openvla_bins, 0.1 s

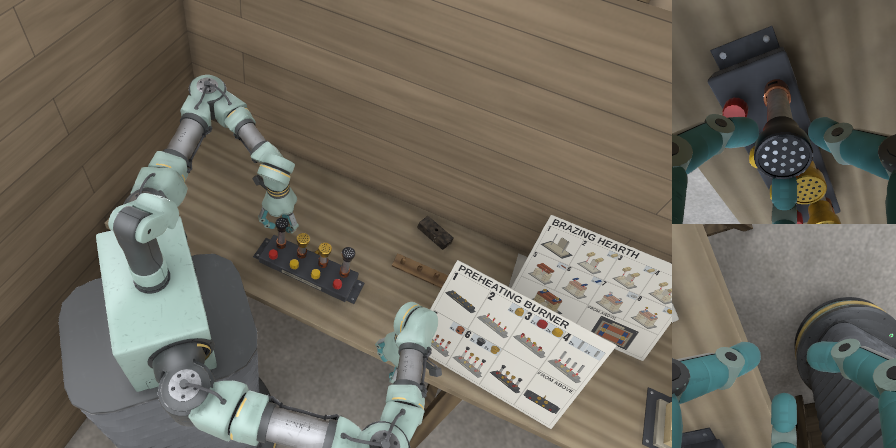R 144 348 1303, -11 58 81, -93 22 -28, 36, tips 0 -26 146, 23 13 146, -23 13 147. L -154 -4 1501, -3 56 83, 26 -80 55, 39, tips 0 27 147, 24 -14 146, -24 -13 146. Base. Camera 2232, 10 -58 -81

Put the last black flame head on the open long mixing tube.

128 128 128 128 128 128 65 128 128 128 128 128 128 128 128 128 128 128 128 128 128 128 83 128 128 128 128 128 128 128 128 128 128 128 128
